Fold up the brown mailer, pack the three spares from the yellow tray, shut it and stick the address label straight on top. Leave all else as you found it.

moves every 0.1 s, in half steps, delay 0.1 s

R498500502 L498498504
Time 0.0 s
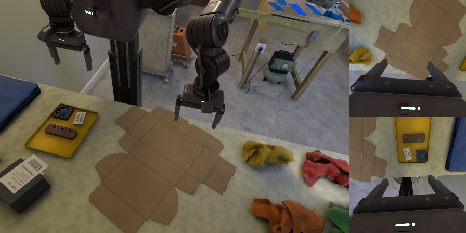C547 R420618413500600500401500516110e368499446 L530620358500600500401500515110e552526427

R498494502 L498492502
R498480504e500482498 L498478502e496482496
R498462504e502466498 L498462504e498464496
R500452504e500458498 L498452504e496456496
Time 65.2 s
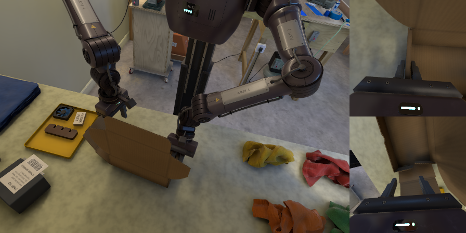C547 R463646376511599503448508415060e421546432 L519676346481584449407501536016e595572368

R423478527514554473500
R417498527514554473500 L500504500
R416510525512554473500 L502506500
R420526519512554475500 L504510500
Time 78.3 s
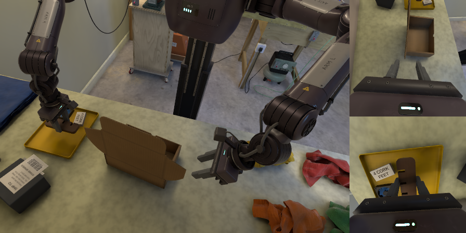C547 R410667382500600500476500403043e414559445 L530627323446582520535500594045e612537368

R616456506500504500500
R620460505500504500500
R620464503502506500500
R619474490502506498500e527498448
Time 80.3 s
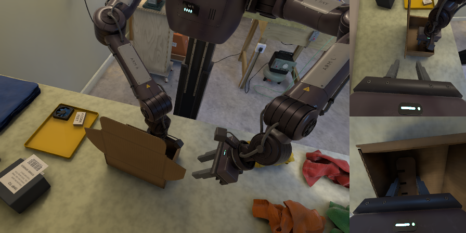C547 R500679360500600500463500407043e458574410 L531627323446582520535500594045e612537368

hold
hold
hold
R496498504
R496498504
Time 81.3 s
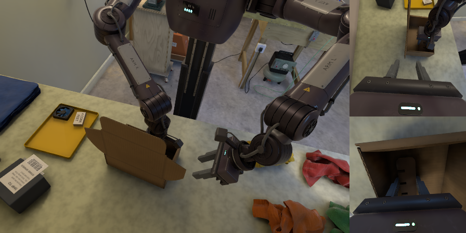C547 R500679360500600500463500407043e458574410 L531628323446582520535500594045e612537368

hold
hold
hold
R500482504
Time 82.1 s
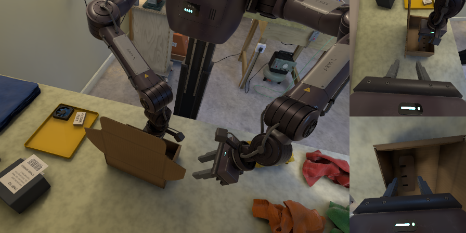C547 R500667361500600499463500407053e454569410 L531628323446582520535500594045e612537368

R431438528496526496500e419470535
R402468540494536495500
R390486543494540495500
R390494545494540495500
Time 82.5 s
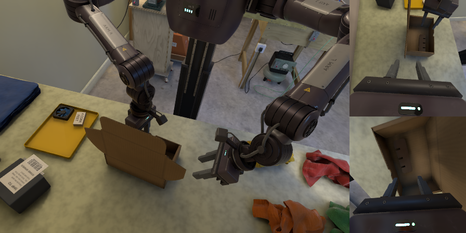C547 R484655367502600496444497417056e436562418 L531628323446582520535500594045e612537368

R394494543494540495500
R394494543494540495500
R392496543495540493500e440488591
R393500547495540493500
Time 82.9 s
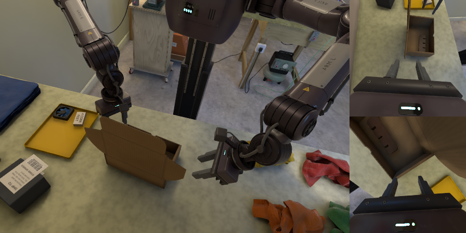C547 R460654376503599490422496438056e419561438 L531628323446582520535500594045e612537368

R395506551494540495500
R397514553494540495500
R401518556492540495500
R403522558492540495500
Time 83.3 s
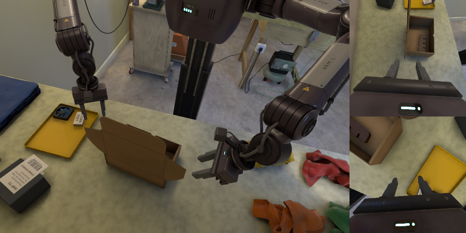C547 R437656388504599484406498465056e409559460 L530627323446582520535500594045e612537368

R405522558494540495500
R421530549494534497500
R451544530496522498500
R479540514
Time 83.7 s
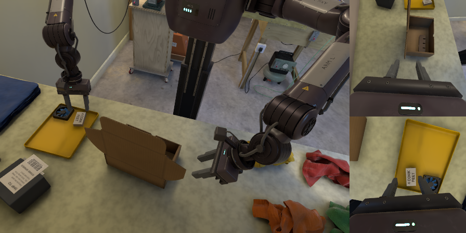C547 R418662399501598479400500492056e407558478 L530627324446582520535500594045e612537368

R496520504500502500500
hold
hold
hold
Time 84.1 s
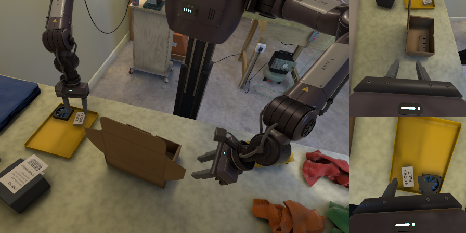C547 R416667400502598479400500494056e407559478 L530628323446582520535500594045e612537368

hold
hold
R504498498e499494488
R506498499e499494488
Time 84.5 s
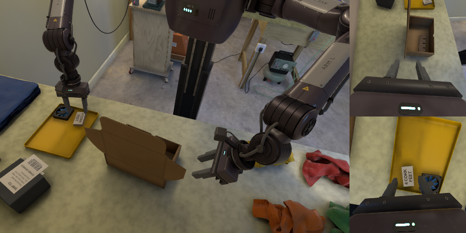C547 R416667400502598479400500494056e407559478 L530627323446582520535500594045e612537368

Re501504494
hold
hold
R498534502
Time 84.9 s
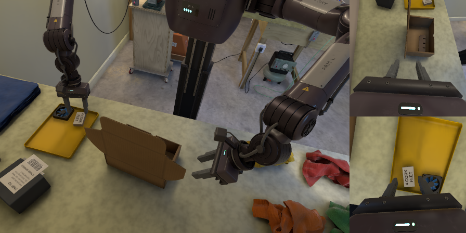C547 R417667400502598479400500494056e407559478 L530628323446582520535500594045e612537368

R496566502
R500560502
R500536500
R502516502
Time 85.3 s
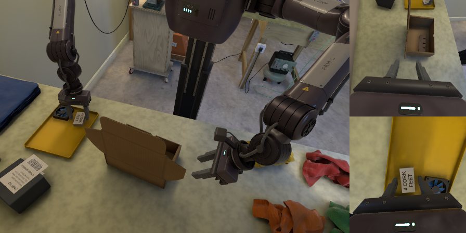C547 R416678400502598479400500494056e408563474 L530628323446582520535500594045e612537368

hold
hold
R500498502500500502497
R500498500500500500496
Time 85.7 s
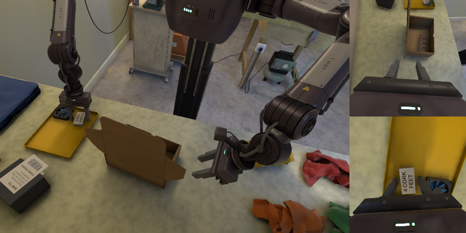C547 R416679400501598479400500494056e408564473 L530627323446582520535500594045e612537368

hold
hold
R502498502500500502497
hold
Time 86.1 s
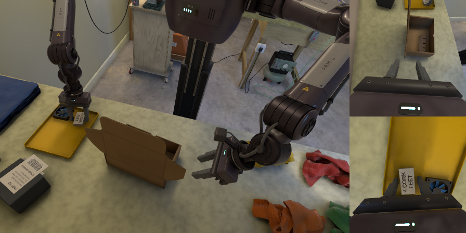C547 R416679400501598479400500494049e408564473 L530628323446582520535500594045e612537368

R502498502500500500497
hold
R502498502500500500497
hold
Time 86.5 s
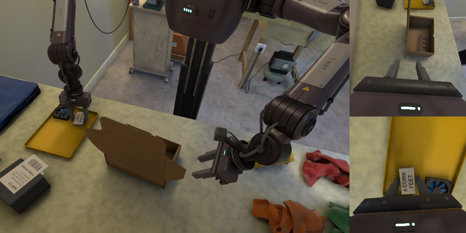C547 R416679400501598479400500494043e408564473 L530627323446582520535500594045e612537368

R502498502498500500497
hold
R502498502500500500497
hold
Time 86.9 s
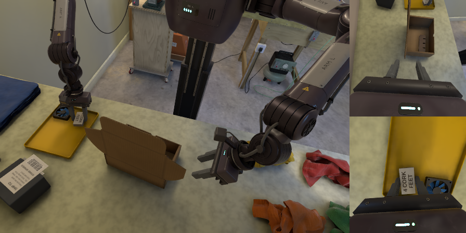C547 R416679400501598479400500494037e408564474 L530627323446582520535500594045e612537368

R502498500500500500497
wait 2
R500498502500500500496
R500498502500500500509
hold
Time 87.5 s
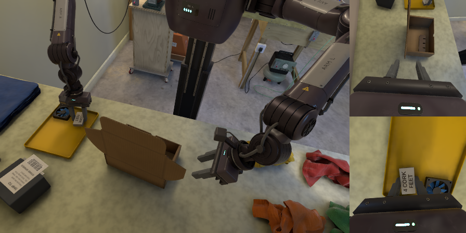C547 R416679400502598479400500494037e408564473 L530628323446582520535500594045e612537368

hold
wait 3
R504468502
R510436499500502500500e493470511
R539422487500508500500
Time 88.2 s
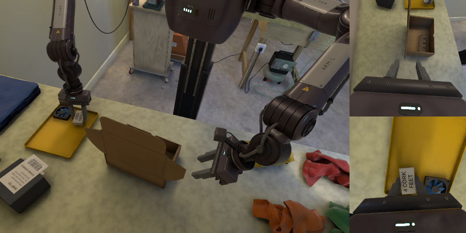C547 R416675400501598479400500494037e408563475 L530628323446582520535500594045e612537368

R572426476500514500500
R595438468502516500500
R604450461502518500500
R607462453500520500500
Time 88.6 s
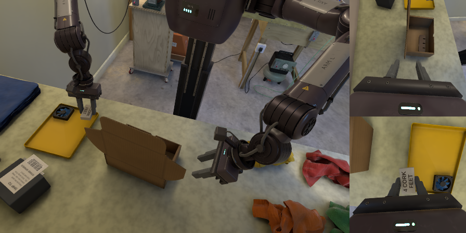C547 R432660394499598479400500505037e407559473 L530627323446582520535500594045e612537368

R605470445500522500500
R598480432500520500500e538520387
R589490420500520500500e551518382
R586498415500520500500e562520385
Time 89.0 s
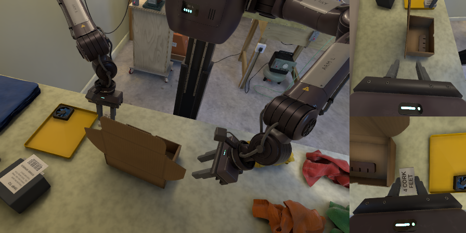C547 R454654379496598480402500520037e412563453 L530627323446582520535500594045e612537368

R584504417500520500500e574522392
R573524424498518500500e576526410
R558552435498514500500e572530432
R532586461498508500500
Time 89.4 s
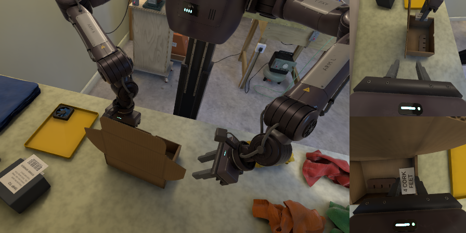C547 R471659361493598481406500534037e427568430 L531628323446582520535500594045e612537368

R505604484
R494584499
R494548503
R496520504
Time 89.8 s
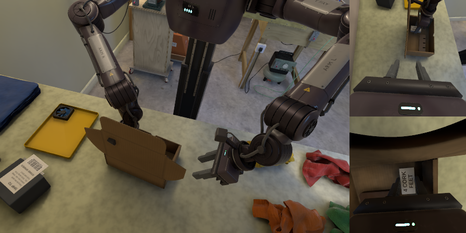C547 R473677357492598481407500537037e436577424 L531628323446582520535500594045e612537368

hold
hold
hold
hold
hold
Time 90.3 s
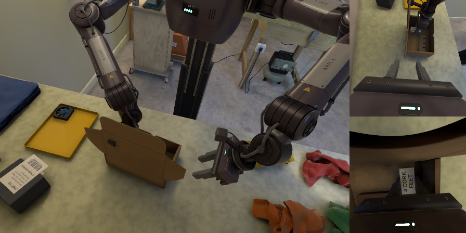C547 R473679357492598480407500536037e437578425 L531628323446582520535500594045e612537368

R498498504
R498500504
R498500504
hold
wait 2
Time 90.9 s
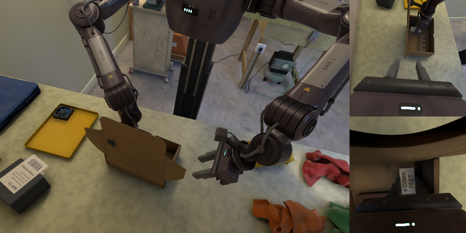C547 R472679357492598480407500536037e437578425 L531628323446582520535500594045e612537368

R500498502500500500510
hold
hold
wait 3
R500482504
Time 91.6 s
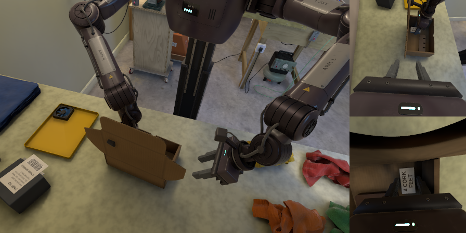C547 R472679357492598480407500536047e437578425 L531628323446582520535500594045e612537368

R499452508
R497422512500498500500e476462502
R493398515500494500500e467450505
R469406529500480500534
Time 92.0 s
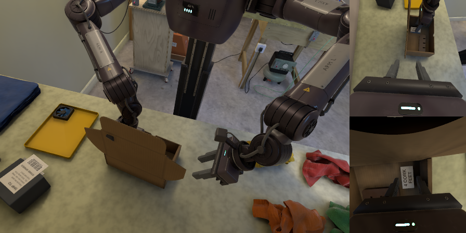C547 R472669358493598480407500536047e433574426 L531628323446582520535500594045e612537368

R436438545500460500500
R409468556502444500500
R398484561502438500500
R398496561500436500500e446468590
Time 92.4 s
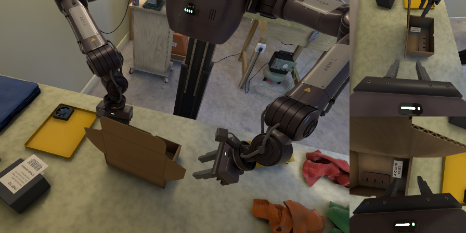C547 R460655366498598479400500509059e419565438 L531628323446582520535500594045e612537368

R398504559500436500500
R401508558500436500500
R403516558500436500500
R401520558500436500500
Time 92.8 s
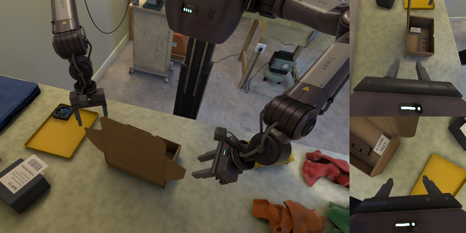C547 R438655380508598481408500461081e410559459 L530627323446582520535500594045e612537368

R400520560500434500500
R400520560500434502500e496486520
R400520560500434502500
R400522560500436500500
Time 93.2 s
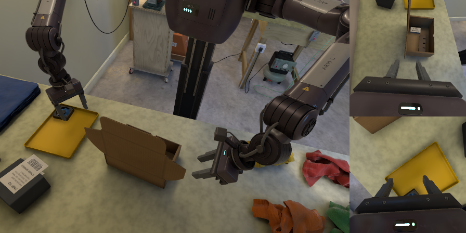C547 R416660393516598487437500422081e407556468 L530627323446582520535500594045e612537368

R404526560500436500500
R424534548500448502500
R456548526500468502500
R483544513500486502500
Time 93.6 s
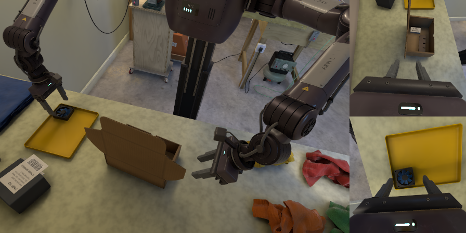C547 R395666405521598495477500403081e408557466 L530627323446582520535500594045e612537368

R497520506500496502500
hold
hold
hold
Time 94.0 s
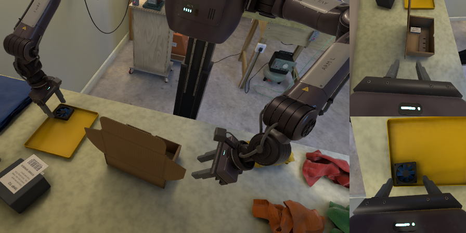C547 R393672407521598496484500401081e409559463 L530628323446582520535500594045e612537368

hold
hold
R506498499
hold
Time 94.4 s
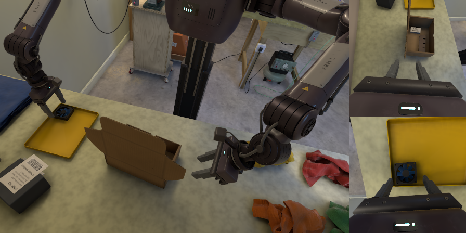C547 R393672406520598496484500401081e409559463 L530627323446582520535500594045e612537368

hold
hold
R502500502
R502504500
R504508498
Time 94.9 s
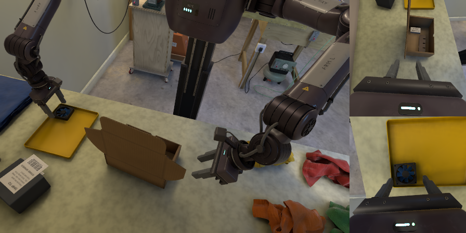C547 R393673406520598496484500401081e409559463 L530627323446582520535500594045e612537368

R504508498
R504508498
R502510500
R502510502
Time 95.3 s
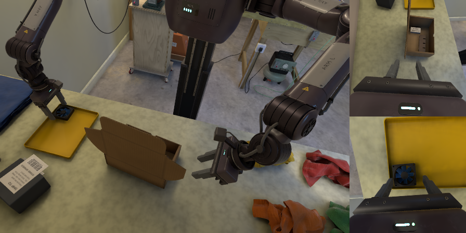C547 R393675405520598496484500401081e409561461 L530628323446582520535500594045e612537368

R502508500
R502498502
R502494502
hold
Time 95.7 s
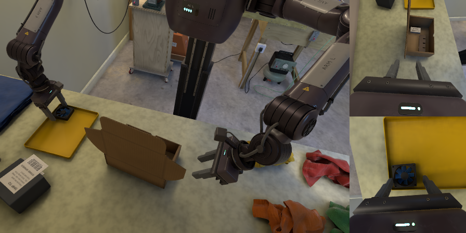C547 R393676405520598497484500401081e410562460 L530628323446582520535500594045e612537368

hold
hold
hold
R502498504
